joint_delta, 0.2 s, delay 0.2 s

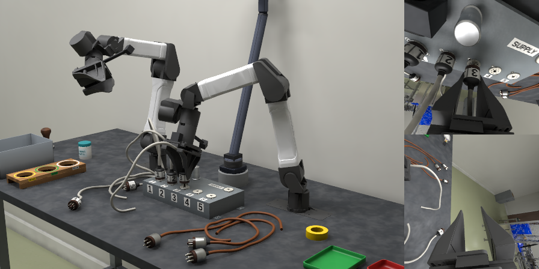R joints -6 -15 93 49 41 83, 374 -176 371, 59 70 -40, 54 3 84, 39. L joints 65 11 99 61 115 69, 237 2 91, 44 5 -90, -11 99 0, 31. Camera 1539 1267 692, -71 -65 -25, -67 74 -2

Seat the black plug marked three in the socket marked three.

L502510488519506536490
